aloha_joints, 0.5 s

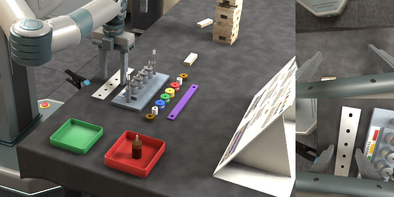R joints 85 49 -90 131 -95 90 -3, 459 -212 20, 0 0 -100, 100 -10 0, 60. L joints 96 38 -80 128 -78 98 -89, 455 147 151, 0 0 -100, 0 100 0, 128. Torso joints 539. Camera 1017 -1491 843, -27 79 -54, 94 34 2
[1.680, 0.669, -1.396, 2.229, -1.355, 1.709, -1.558, 1.00, 1.485, 0.849, -1.570, 2.279, -1.656, 1.563, -0.044, 0.47, 0.539]

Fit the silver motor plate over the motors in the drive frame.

[1.680, 0.669, -1.396, 2.229, -1.355, 1.709, -1.558, 1.00, 1.472, 0.851, -1.575, 2.279, -1.676, 1.554, -0.046, 0.47, 0.539]
